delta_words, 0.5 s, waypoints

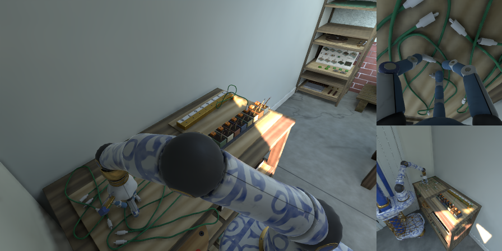R -228 653 381, -2 100 3, -64 -3 77, 36, tips 0 -46 147, 13 8 147, -13 8 147. Base. Camera 1537, -2 63 78, 100 3 0

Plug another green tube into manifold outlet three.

R right 2 down 12 near 2 tipaway 0 close 1t500500500i500500500m500500500 B500500500
